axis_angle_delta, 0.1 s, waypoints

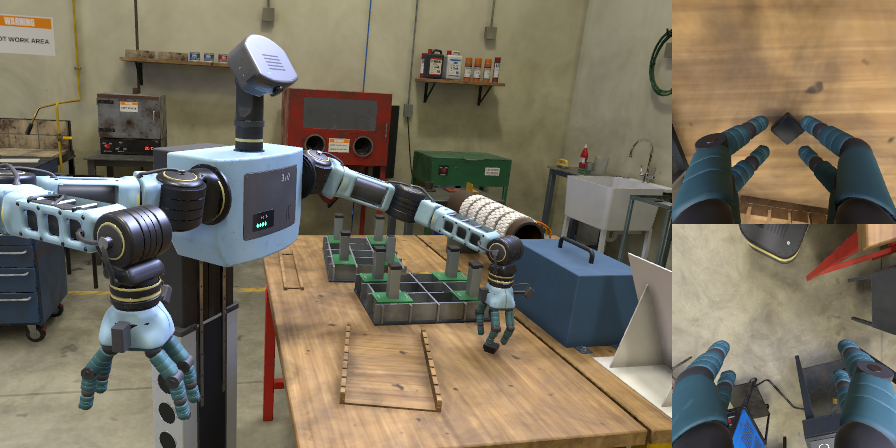R 274 -508 213, 0 0 -100, 91 41 0, 112, tips 19 -64 131, 19 64 131, -19 64 131, -19 -64 131. L 567 324 44, -1 0 -100, 62 -79 0, 33, tips 19 25 131, 19 -24 132, -19 -24 132, -19 24 131. Base. Camera 770 -928 619, -45 86 -25, 88 48 6

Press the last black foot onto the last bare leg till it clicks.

right position: 0.1 0.0 0.0; rotation: -0.04 -0.09 0.99 0.4; thumb: 0.0 0.0 0.0; index: 0.0 0.1 0.0; middle: 0.0 0.0 0.0; ring: 0.0 -0.1 0.1
left position: 0.3 -0.1 -2.0; rotation: 0.04 -0.16 0.99 0.8; gripper: 2.1; thumb: 0.0 -0.6 0.0; index: 0.0 0.6 0.0; middle: 0.0 0.6 0.0; ring: 0.0 -0.6 0.0
base: 0.1 -0.1 0.0
